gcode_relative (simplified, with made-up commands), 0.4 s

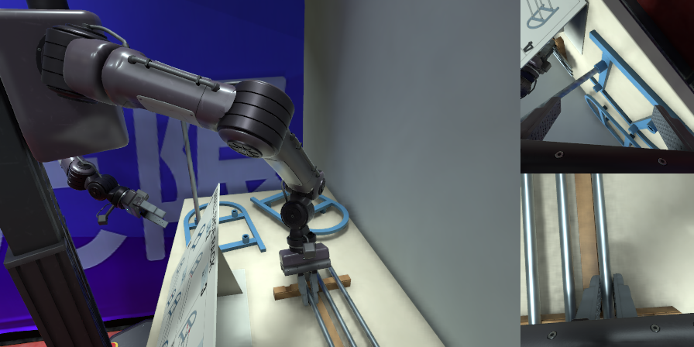R 399 -420 25, -11 -36 -93, -92 38 -4, 14. L 185 25 100, 62 -61 -49, 13 69 -71, 110. Base. Camera 47 -797 579, 48 78 -40, 84 -54 -5

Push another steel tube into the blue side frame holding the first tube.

T1 G91 G1 X0.2 Y0.6 Z13.0 A0.0 B0.0 C0.0 S0.3
